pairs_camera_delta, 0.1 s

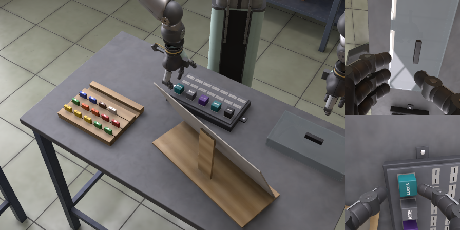R 9 -124 1594, 3 61 79, 56 -66 49, 37, tips 0 -28 145, 23 96 135, 0 27 147, -23 94 136. L 488 -29 1369, 5 61 79, -54 68 -49, 29, tips 0 24 145, 23 -23 147, 0 -23 147, -23 -23 147. Base. Camera 2075, -1 -66 -76

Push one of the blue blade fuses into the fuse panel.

R: position x=-38 y=-4 z=-7 rotation rx=+0.1 ry=+0.1 rz=+0.0 grip=-16 thumb thumb_x=+0 thumb_y=+10 thumb_z=+0 index index_x=+0 index_y=+7 index_z=-5 middle middle_x=+0 middle_y=-9 middle_z=+0 ring ring_x=+0 ring_y=+9 ring_z=-7 | L: position x=+0 y=+0 z=+0 grip=+1 thumb thumb_x=+0 thumb_y=+0 thumb_z=+0 index index_x=+0 index_y=+0 index_z=+0 middle middle_x=+0 middle_y=+0 middle_z=+0 ring ring_x=+0 ring_y=+0 ring_z=+0 | base forward=+0 left=+0 turn_left=+0.0
